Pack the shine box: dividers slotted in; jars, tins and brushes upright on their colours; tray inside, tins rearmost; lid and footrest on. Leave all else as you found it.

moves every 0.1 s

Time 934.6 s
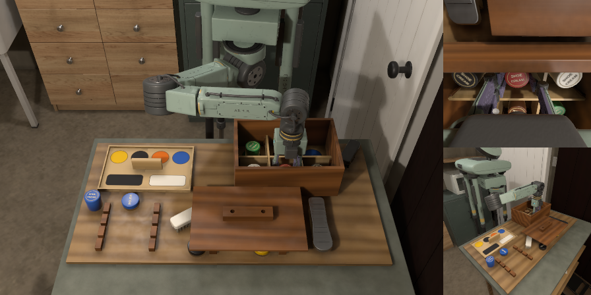C547 R543759476500600500400500500042e456708499

hold
hold
R500501500500500500510
R500501500500500500507
hold
hold
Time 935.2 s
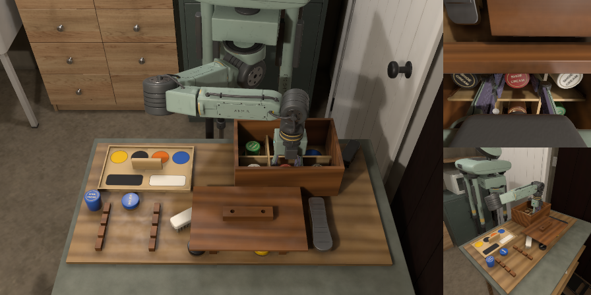C547 R543760476500600500400500500049e456708499

hold
hold
R500492500
R500481500
R497467500
R493457499500500500515e500482509
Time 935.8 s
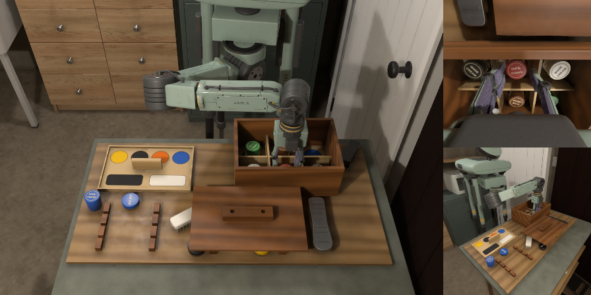C547 R542750476500600500400500500049e456705500

R481455497e493484515
R468460495e485491519
R457471493e478500523
R450482492e475504527
R446490491e473498536
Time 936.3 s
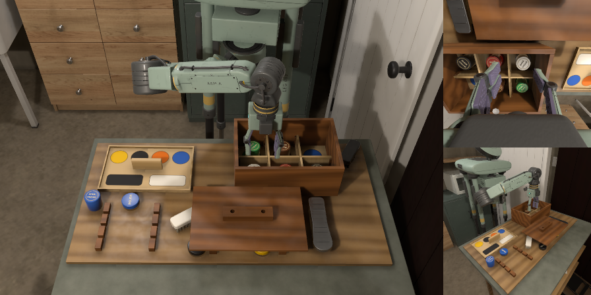C547 R522733472501600500400501500064e448702511

R445495491e475499536
R446499492e479499536
R447501492e482498536
R446501491e485500531
R446501491e489495531
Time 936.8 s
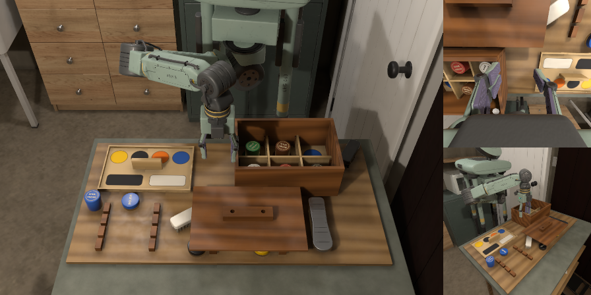C547 R492733468501600500400501500064e436702530

R447502491e491497527
R447502492e491505520
R446503491e494501519
R445503491e497495519
R445503491500500501500e497498514
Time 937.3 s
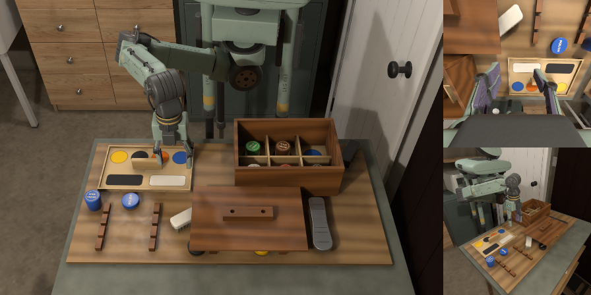C547 R463734464501600500400501500064e432701543

R447504491e496505507
R447505491e496508503
R446506491e497508501
R446507491e498508498
R447509491e498509495
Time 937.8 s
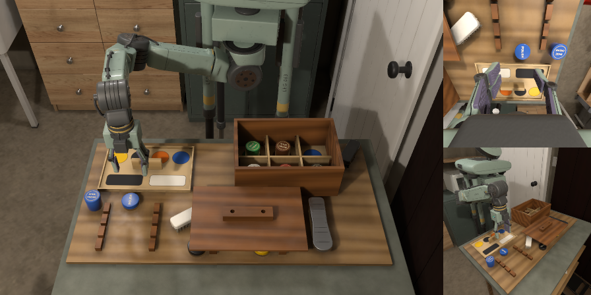C547 R434737459501600500400501500064e430705545

R447512491e499508493
R449515490e500508490
R454518491e500509490
R461522492
R475526495
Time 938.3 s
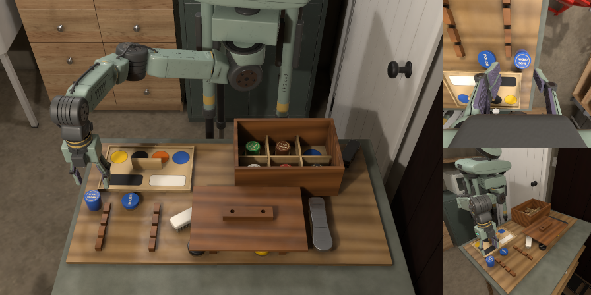C547 R409746456501600500400501500064e430710540

R487527496
R495519498
R500510499
R501503499
hold
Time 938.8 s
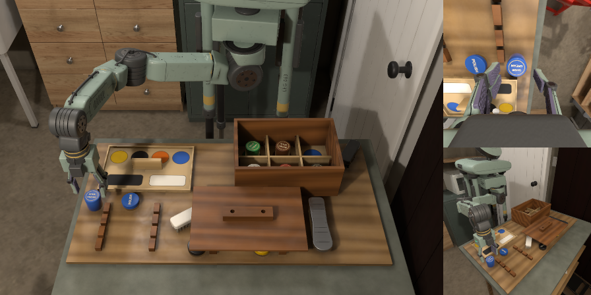C547 R407753455500600500400500500064e429715540

hold
hold
R501504499
R501509497
R500515497
R500519498500500500460e498507501
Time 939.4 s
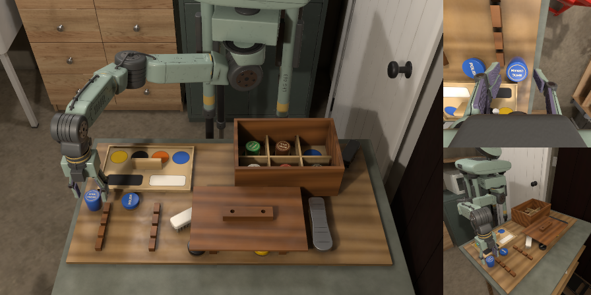C547 R407758454500600500400500500064e428717539

R500516499500500500460e498506501
R501510500500500500460e499503502
R500505500500500500460
R500502500500500500460
R500500499500500500460
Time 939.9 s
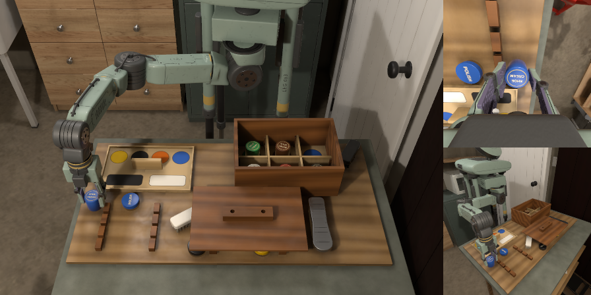C547 R407762454500600500400500500043e428719540

R500500500500500500490
R500500500500500500490
R500500500500500500490
hold
hold
R500492500
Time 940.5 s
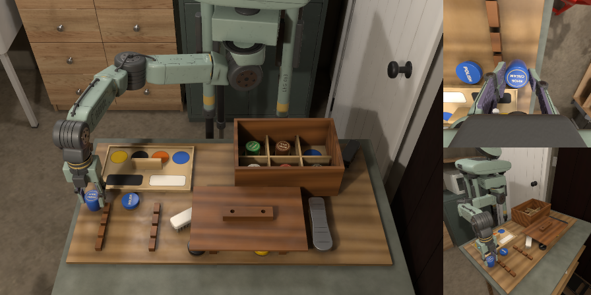C547 R407762454500600500400500500042e428719540

R501483500
R503470501
R507459502
R516455505e506476501
R525458507e505476506
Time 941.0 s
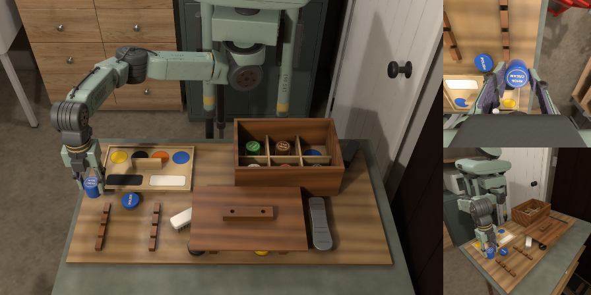C547 R411745455500600500400500500042e430711539

R534465510e503481510
R541471512e502485512
R547478514e501489513
R549483515e501491512
R551488515e501492511
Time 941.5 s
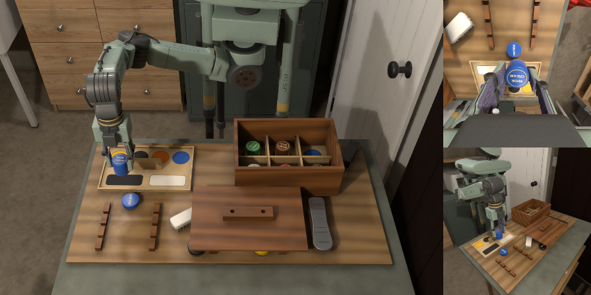C547 R433731461499600500400499500042e431703546

R552491515e501493509
R553494515e502492507
R553496516e502493505
R552498516e503493502
R553499515e504491500
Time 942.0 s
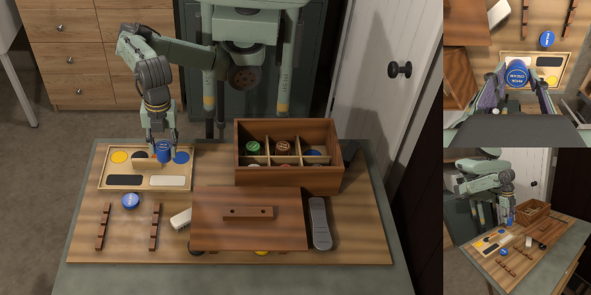C547 R461728470499600500400499500042e432698549

R554500515e505490497
R553500515e505490495
R553500515e507489493
R554500516e509487490
R555500516e508494481
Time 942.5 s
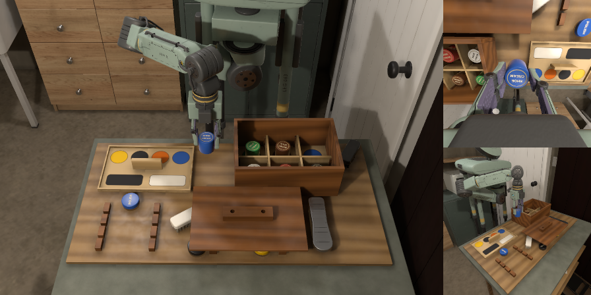C547 R490728478499600500400499500042e436691546

R554500515e508498474
R553500514e509502468
R553500515e513500465
R554500516e516500462
R553501515e520500460
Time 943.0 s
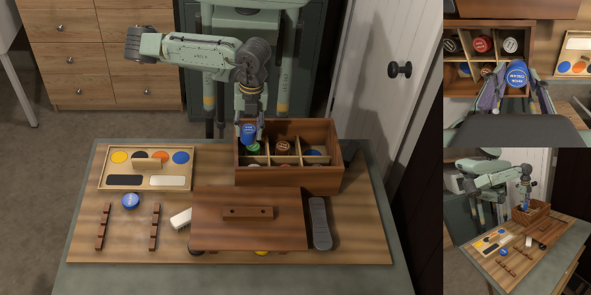C547 R518728486499600500400499500042e443690529

R554503515e525503455
R553504515500500499500e529504454
R552505516e533503456
R552508515e538505456
R551513514e542509457
